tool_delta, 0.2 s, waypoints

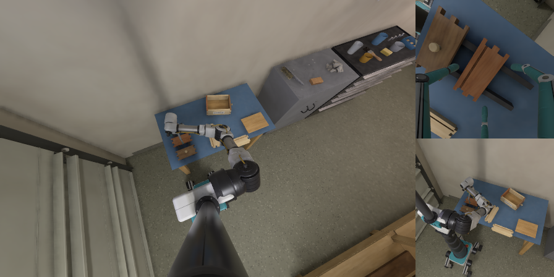R -250 1138 463, 2 100 -2, -44 3 90, 136, tips 0 -74 200, 64 37 200, -64 37 200. Base. Camera 1224, 0 93 36, 100 0 0

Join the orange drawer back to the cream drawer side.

R509500513498501507499t500499500i501500500m500500500 B500500500
